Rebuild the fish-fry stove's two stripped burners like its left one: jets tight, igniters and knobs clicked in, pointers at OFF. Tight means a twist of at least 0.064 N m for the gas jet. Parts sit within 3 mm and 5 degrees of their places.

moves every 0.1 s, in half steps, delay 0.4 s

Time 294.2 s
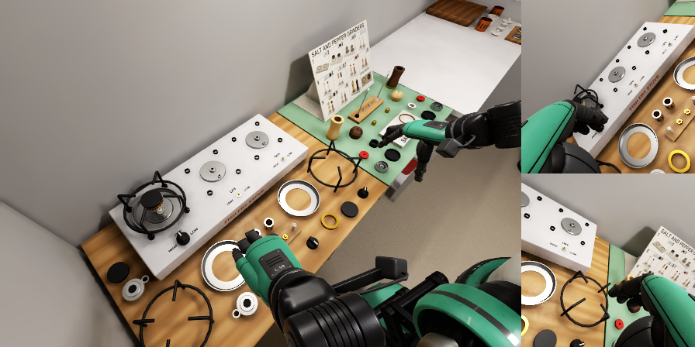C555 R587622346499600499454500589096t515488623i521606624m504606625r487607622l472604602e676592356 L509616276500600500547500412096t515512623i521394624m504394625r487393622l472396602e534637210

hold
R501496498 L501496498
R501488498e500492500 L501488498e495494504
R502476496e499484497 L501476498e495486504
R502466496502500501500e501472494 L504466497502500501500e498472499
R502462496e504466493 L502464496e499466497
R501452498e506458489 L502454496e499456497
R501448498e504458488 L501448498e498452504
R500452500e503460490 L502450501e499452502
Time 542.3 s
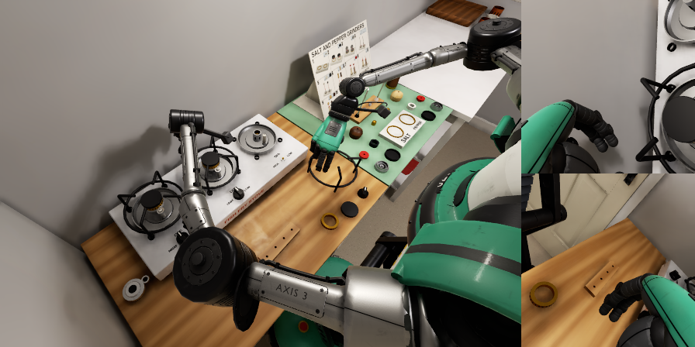C555 R553657371500600501450501413040t515519625i524574626m507575626r490541566l479539559e640581402 L445643377457590499500498400029t515476625i523433624m506431625r491460566l479461560e488596273

L500468500
L500490500
hold
hold
hold
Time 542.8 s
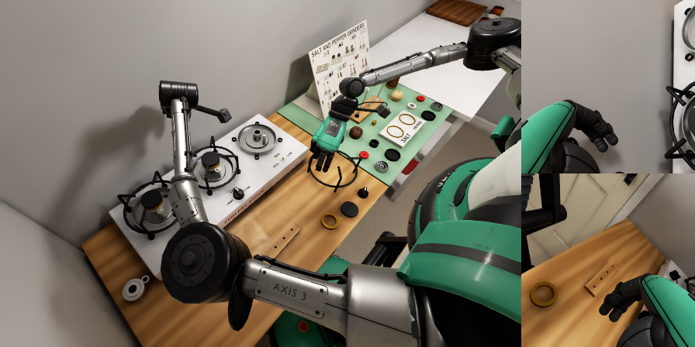C555 R553657371500600501450501413040t515519625i524574626m507575626r490541566l479539559e640581402 L445629377457590499500498400030t515476625i523431625m506431625r491460566l479461560e486591273

hold
L503500499
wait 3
R500504500e505514498 L500504500
R499516497e509546496 L500516500e504528505
R499530497e513576493 L500532500e506556505
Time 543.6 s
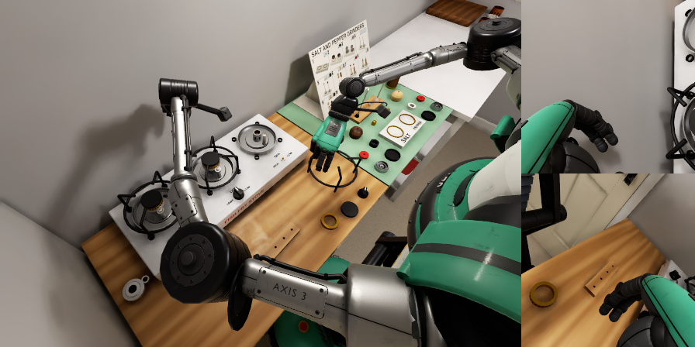C555 R553657371500600501450501413040t515519625i524574626m507575626r490541566l479539559e640581402 L446629377458591498500498400030t515476625i523431625m506431625r491460566l479461560e486590273

R500544500e512590490 L500548500e508572506
R500550500e509588491 L499552502e508572506
R498546499e506576492 L499546502500500500500e504562505
R499540497e505566496 L500540500e502556505
R500536500e505562496 L501536498e500554504
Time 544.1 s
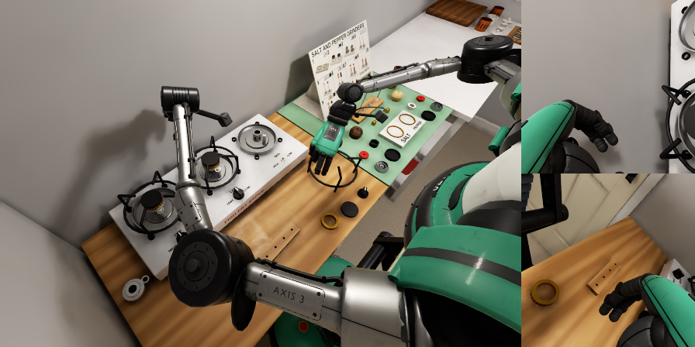C555 R553662370500600501450501413040t515519625i524574626m507575626r490541566l479539559e641590401 L446634377458591498500498400030t515476625i523431625m506431625r491460566l479461560e487596273

R500536500e505562496 L503536499e500554504
R501536498497498501500e503564495 L502536501e500556504
R498534499e503566495 L500534500e501556507
R498526499500500500500e503562495 L500524500e499554506
Re504544493 Le501534507
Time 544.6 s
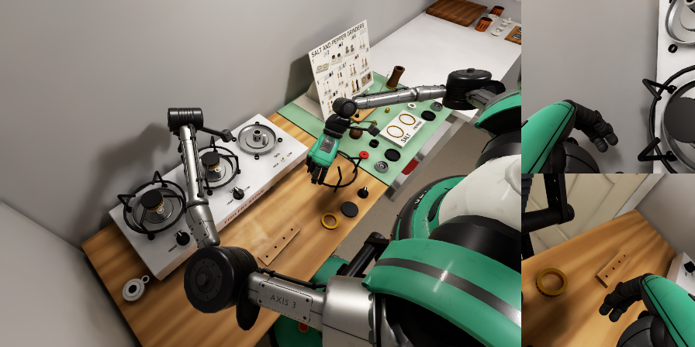C555 R553676371500600501450501414040t515519625i524574626m507575626r490541566l479539559e643614399 L446648377458591498500498400030t515476625i523431625m506431625r491460566l479461560e488617274

L500496500
R500496500502500501500
hold
hold
R508484515t500499500i500501500 L491490478504490497500t500502500i500498500m500498500
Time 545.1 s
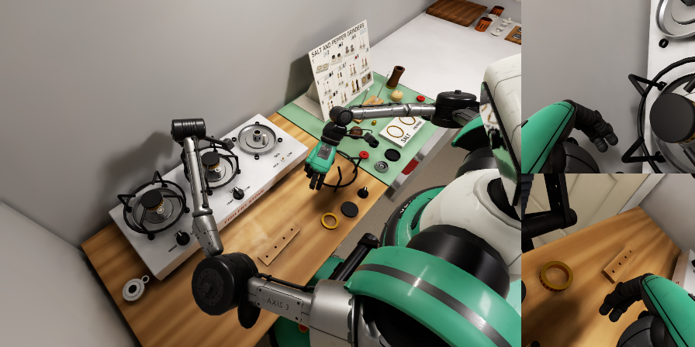C555 R553681371500600500450500413040t515519625i524574626m507575626r490541566l479539559e644627398 L445652377458591499500498400030t515476625i523431625m506431625r491460566l479461560e488627276

R515464532 L483478451505478494500t500507500i500492500m500492500
R519446546 L476484425506468492500t500513500i500487500m500487500
R524434553 L471500408509460491500t500516500i500484500m500484500
R526428558 L468508400510454489500
R527428561 L466512399508454488500
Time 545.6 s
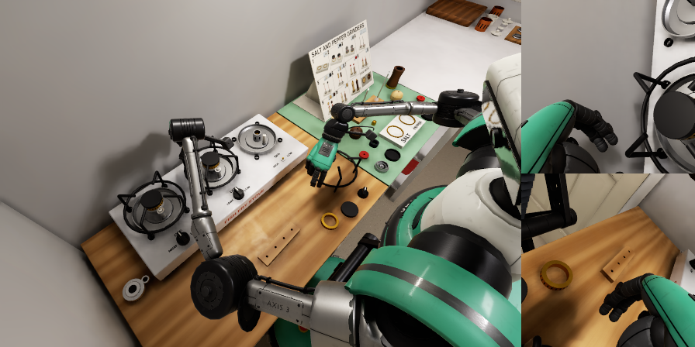C555 R554677374500600501450501413041t515519625i524575626m507575626r490541566l479539559e646625398 L444650372460592497508500400034t515478625i523429625m506428625r491460566l479461560e487628272

R526428563 L466514401505454491500
R526430563 L467514402505454491500t500501500
R527430561 L467514402503452490500
R527428561 L466514399502452492500
R525428560 L468512400501452494500
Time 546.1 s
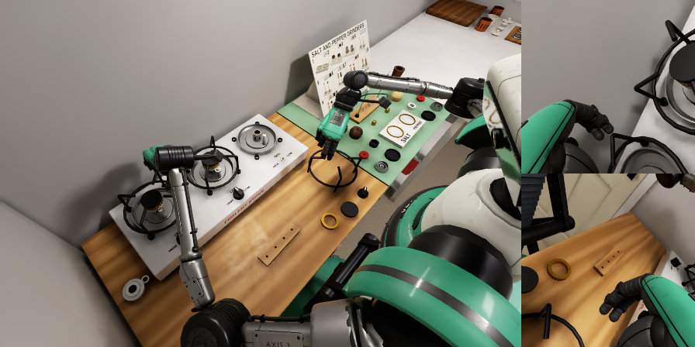C555 R562658390499600501450501414041t515519625i524575626m507575626r490541566l479539559e652616400 L436652345471595491547506412066t515493625i523413625m506413625r491460566l479461560e487631252

R525430560 L467512402500452496500
R525430560 L466514401498454495500
R524432558 L466516401496454495500
R520444549 L467518402496454495500
R515458537 L470526406496454498500
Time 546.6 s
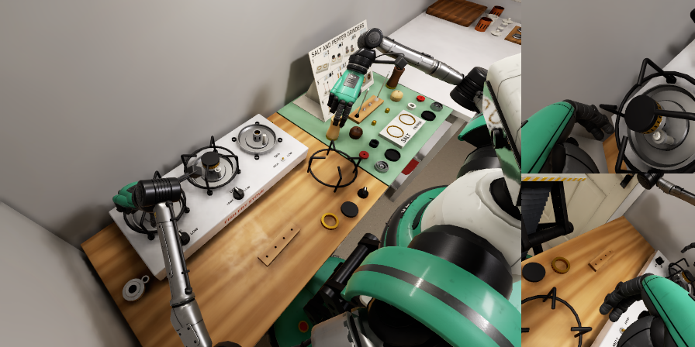C555 R569638407500600501450500414041t515519625i524575626m507575626r490541566l479539559e652610401 L427655318483597484581504442066t515494625i523413625m506413625r491460566l479461560e489631236

R507478517 L473548416496460498500
R502494505 L477570432495468497500
L484586456496478500500
L492594480497490501500e511520501
L499584493
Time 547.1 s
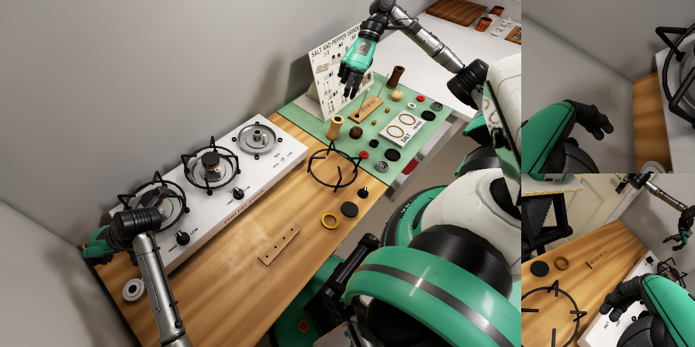C555 R574625418500600500449500414041t515519625i524575626m507575626r490541566l479539559e648608402 L420661294493597477597501476066t515494625i523413625m506413625r491460566l479461560e490629228

L501564498
L502534501500500500500
L502510501
hold
hold
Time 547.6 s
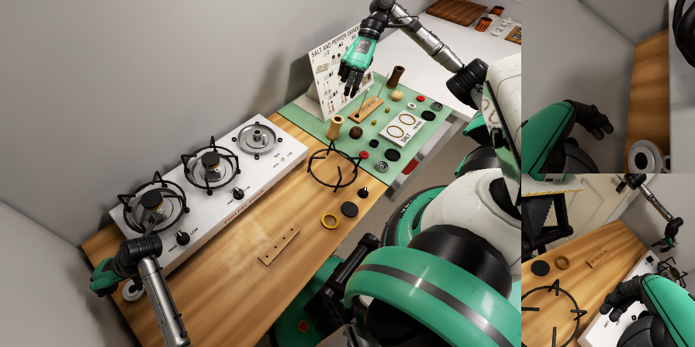C555 R574625418500600501450501414041t515519625i524575626m507575626r490541566l479539559e648607403 L417685286498597474599499490066t515494625i523413625m506413625r491460566l479461560e494634227

L500516500
L500532500
L500540500
L500538500
L500532500
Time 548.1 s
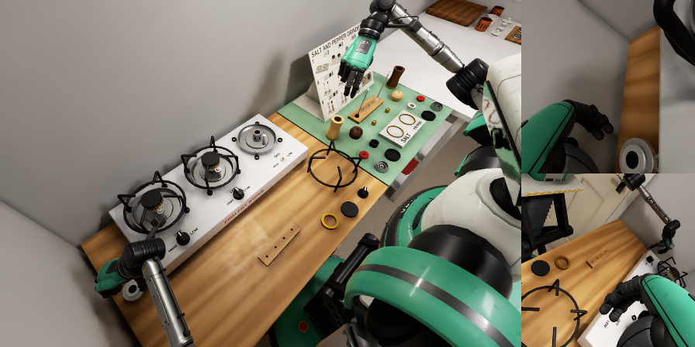C555 R574625418500600501450501414041t515519625i524575626m507575626r490541566l479539559e648607403 L417687286498597474599499490066t515494625i523413625m506413625r491460566l479461560e494635227

L500524500
L500512500
hold
hold
hold
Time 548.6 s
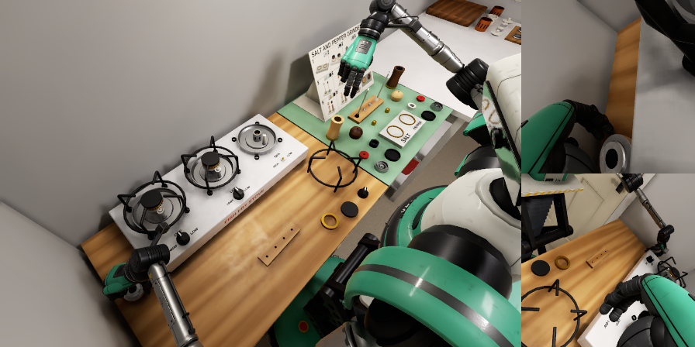C555 R574625418500600501450501414041t515519625i524575626m507575626r490541566l479539559e648607403 L417697286498597474599499490066t515494625i523413625m506413625r491460566l479461560e496638229

hold
Lt500496500i500505500m500505500
hold
Lt500496500i500505500m500505500
Lt500496500i500505500m500505500
Lt500496500i500505500m500505500
Lt500496500i500501500m500505500
Lt500501500m500501500
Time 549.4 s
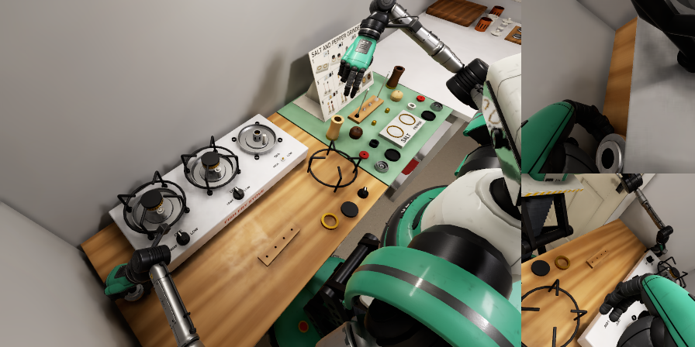C555 R574625418500600501450501414041t515519625i524575626m507575626r490541566l479539559e648607403 L417697286498597474599499490059t515491625i523417625m506417625r491460566l479461560e496638229

Lt501492499i500504499m500504499l500499499
Lt501482498i499509499m500508498r500500497l501500497
Lt502476496i499512499m500511497
Ll501500497
Lt501476496i499513498m500512497r499500497l501500497
hold
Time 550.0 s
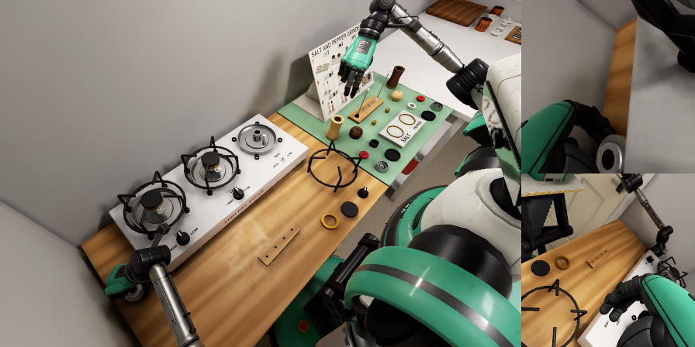C555 R574625418500600501450501414041t515519625i524575626m507575626r490541566l479539559e648607403 L417697286498597474599499490053t515488624i524420625m506421625r491460566l479461559e496638229

Lm500513497r500500497l500500498
L500484500m500512497r500499497l500500498
L500456500
L500426500
L500404500r500499498l500499499
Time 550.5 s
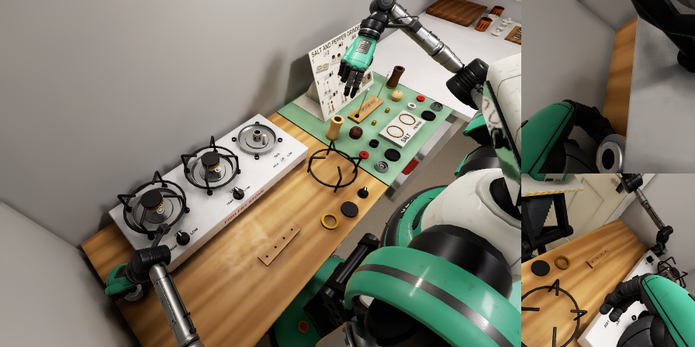C555 R574625418500600501450501414041t515519625i524575626m507575626r490541566l479539559e648607403 L417697286498597474599499490050t515487624i524421625m506422625r490460561l479461555e496638229

L500392500
L500388500e481462493
L505392507500502500500r499499499l500499499
L514396521500506500500
L526412541501514498500
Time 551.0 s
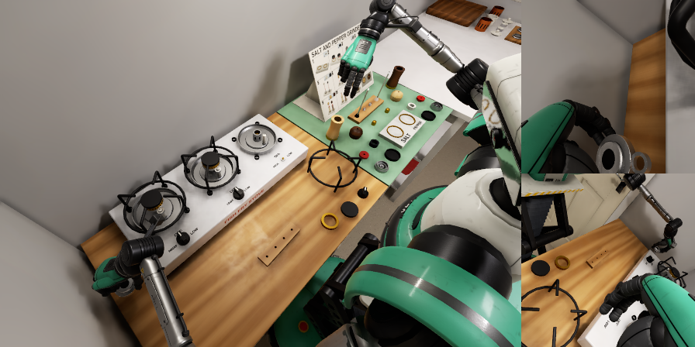C555 R574625418500600501450501414041t515519625i524575626m507575626r490541566l479539559e648607403 L417677286497597474599500490050t515487624i524421625m506422625r490459557l479460552e493632226

L541436564504524497500r500499499l500499499
L553462581505528496500
L557484590505532496500
L559496591504534497500
L560498589504532497500
